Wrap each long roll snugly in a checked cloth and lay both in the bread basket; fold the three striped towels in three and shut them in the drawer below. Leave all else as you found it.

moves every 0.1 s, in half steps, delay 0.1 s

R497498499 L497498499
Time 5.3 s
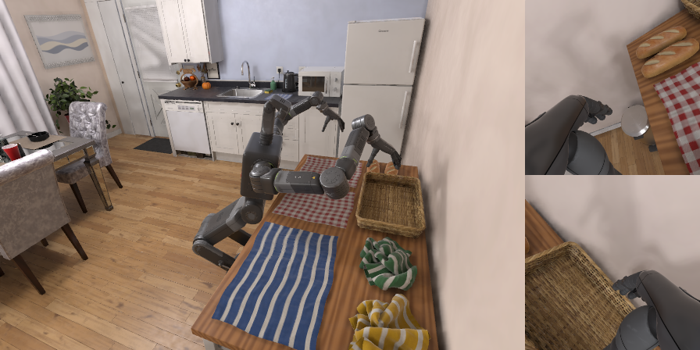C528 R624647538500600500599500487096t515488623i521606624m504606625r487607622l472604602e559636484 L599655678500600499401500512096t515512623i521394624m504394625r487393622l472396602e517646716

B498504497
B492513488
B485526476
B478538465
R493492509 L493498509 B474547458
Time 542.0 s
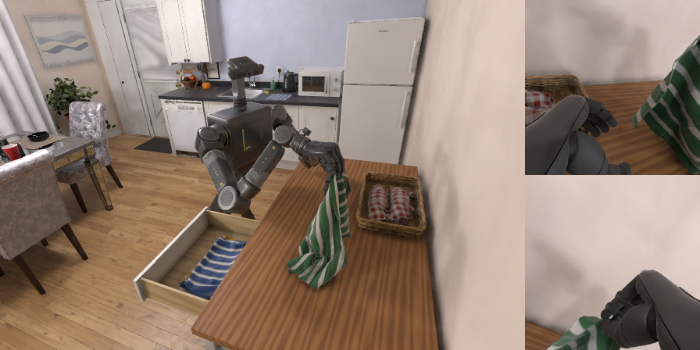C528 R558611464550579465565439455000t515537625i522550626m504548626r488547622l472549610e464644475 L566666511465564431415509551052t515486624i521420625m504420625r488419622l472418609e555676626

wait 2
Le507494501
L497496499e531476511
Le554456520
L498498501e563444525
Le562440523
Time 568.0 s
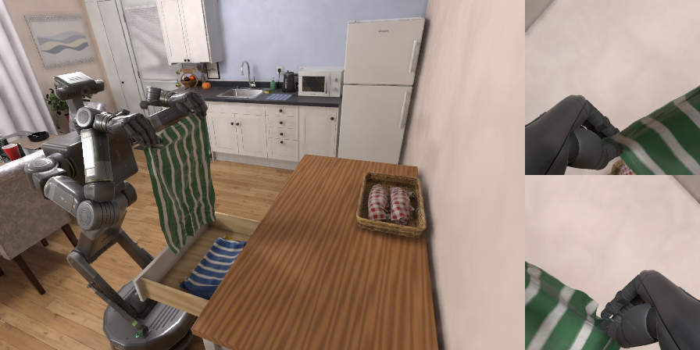C528 R411574457566571475566429474000t515537625i522550626m504548626r488547622l472549610e362624434 L435575519566571474434571526000t514459624i522450626m505451626r488453622l472451609e409585608

hold
hold
hold
hold
hold
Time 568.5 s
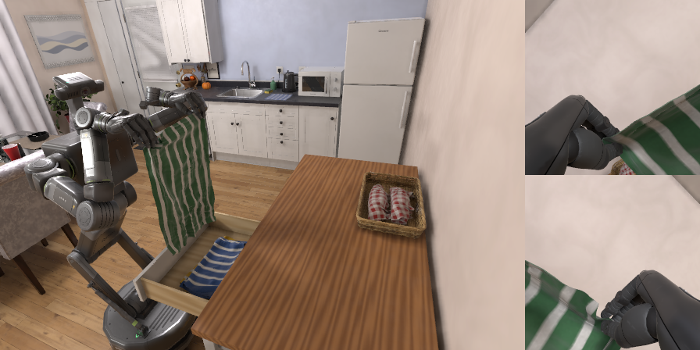C528 R410574457566571475566429474000t515537625i522550626m504548626r488547622l472549610e362624434 L434574518566571474434571526000t514459624i522450626m505451626r488453622l472451609e409585608

hold
hold
hold
hold
hold
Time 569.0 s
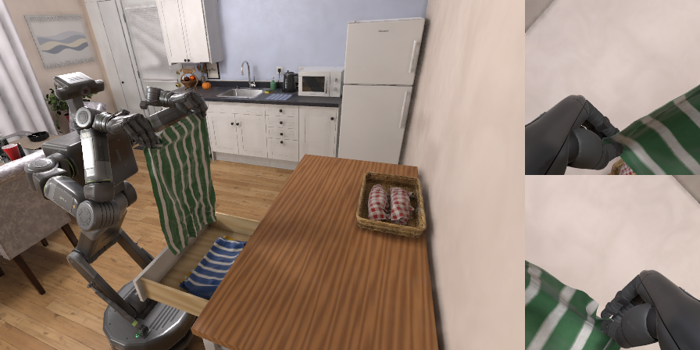C528 R410574457566571475566429474000t515537625i522550626m504548626r488547622l472549610e362624434 L435574518566571474434571526000t514459624i522450626m505451626r488453622l472451609e409585608

hold
hold
hold
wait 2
R492510501502500506500e498500496 L494508501502500506500
R489522505505500511500e479476466 L491520504505500513500
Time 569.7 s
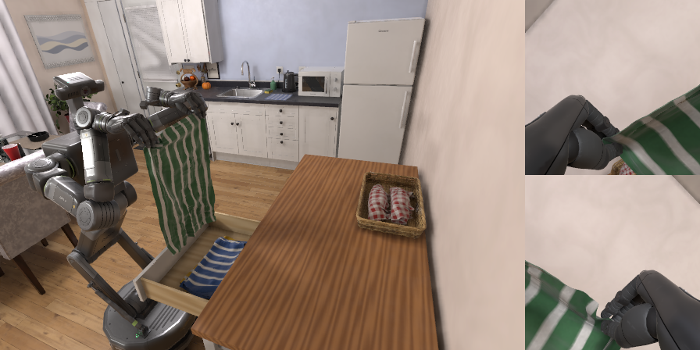C528 R410575457566571475566429474000t515537625i522550626m504548626r488547622l472549610e362624434 L435575518566571474434570526000t514459624i522450626m505451626r488453622l472451609e409585608

R486534508506500519500e451446421 L485532506508500518500
R483544505508500523500e436430412 L483540505509500522500
R479552502511502526500e442438429 L481546506510500524500
R478552505514502527500e456454453 L481544506511502526500
R482552508512500528500e467466468 L484544509511502526500
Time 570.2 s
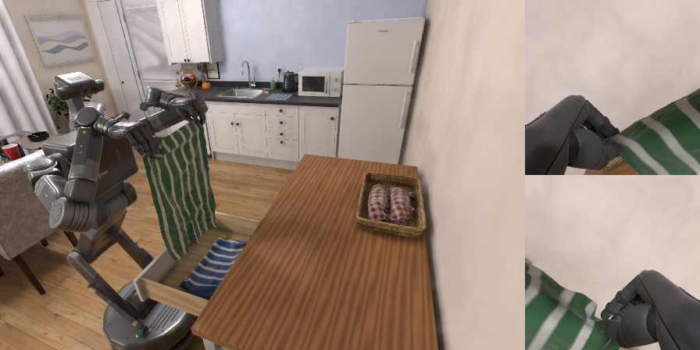C528 R406586458553582479577443469000t515537625i522550626m504548626r488547622l472549610e350611418 L431585520552583480423556531000t514459624i522450626m505451626r488453622l472451609e410587608

R482550508511500526500e472476475 L484544509511500526500
R482552508511500526500e478482483 L484546509511500526500
R482550508511500526500e480486484 L483544507511500526500
R482550508509500527500e486494488 L483546507510500524500
R482550508508500525500e488494492 L483546507510500524500
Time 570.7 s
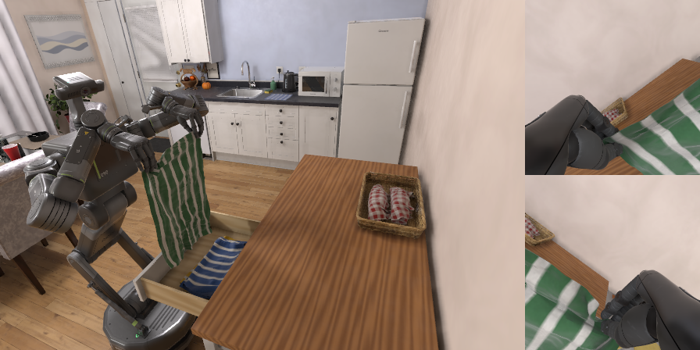C528 R402599461533594487587465465000t515537625i522550626m504548626r488547622l472549610e344607413 L427597522532594487413535535000t514459624i523450626m505451626r488453622l472451609e410589608

R483546507508500523500e488494492 L485542506509500522500
R485542506509500522500e484492487 L488538507509500522500
R487532505508500518500e488490492 L487530505507502517500
R489524505505502513500e491492493 L489522505505502513500
R493512503 L493510503503500507500
